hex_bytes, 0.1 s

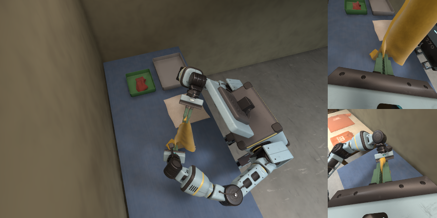R 75 894 525, -30 57 -77, -96 -17 24, 4. L 24 1103 471, 9 61 79, 99 2 -12, 3. Base. Camera 2179, -3 83 55, 100 4 0

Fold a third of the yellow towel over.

7F083C7F77AF7F68DAFFF8067FF7C08437AE7F1FEE800800800
